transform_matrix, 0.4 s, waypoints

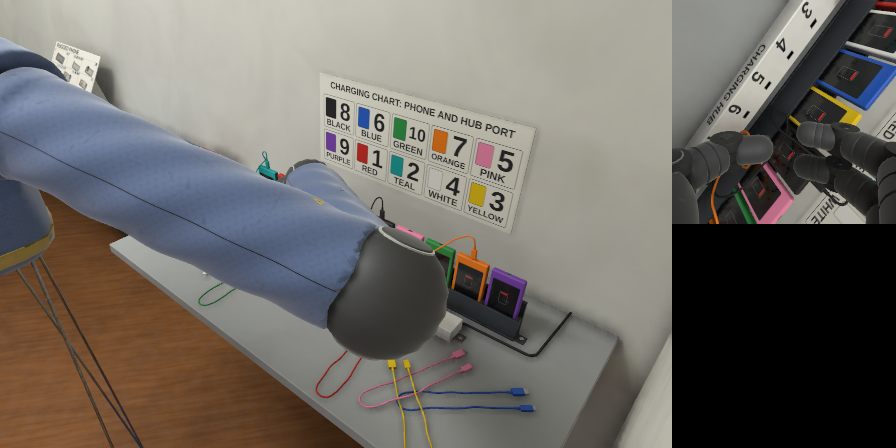R 710 -250 1006, 65 20 -73, 51 61 61, 18, tips 0 -21 159, 15 20 160, -15 20 160. Base. Camera 39 -950 1661, 58 61 -54, 73 -69 1
matrix: -0.566 0.508 0.649 0.710 0.770 0.606 0.197 -0.250 -0.293 0.612 -0.735 1.006; gripper: 0.018; thumb: 0.000 -0.021 0.159; index: 0.015 0.020 0.160; middle: -0.015 0.020 0.160
base: 0.000 0.000 0.000

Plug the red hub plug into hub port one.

matrix: -0.913 0.130 0.388 0.702 0.182 0.978 0.101 -0.327 -0.366 0.162 -0.916 0.978
